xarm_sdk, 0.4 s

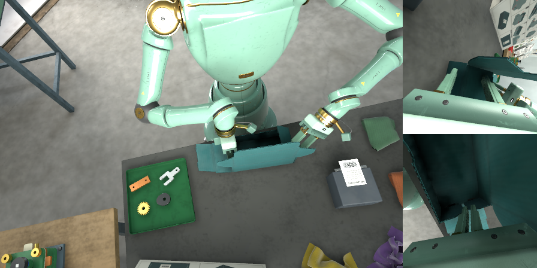R 435 -133 61, 32 -1 -95, 95 -3 32, 6. L 476 91 89, 37 -71 -60, -4 -66 75, 57. Base. Camera 737 -170 941, -42 -5 -91, 18 97 -14
right.set_servo_cartesian([435.2, -132.6, 61.0, 161.1, 0.1, 88.2])
right.set_gripper_position(50)
left.set_servo_cartesian([475.5, 91.1, 88.6, 128.7, -15.8, 15.3])
left.set_gripper_position(438)
base.move(0.0, 0.0, 0.0)

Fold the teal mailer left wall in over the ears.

right.set_servo_cartesian([433.6, -132.7, 51.2, 162.6, 0.0, 88.3])
right.set_gripper_position(67)
left.set_servo_cartesian([474.3, 75.6, 64.6, 138.5, -18.8, 12.0])
left.set_gripper_position(472)
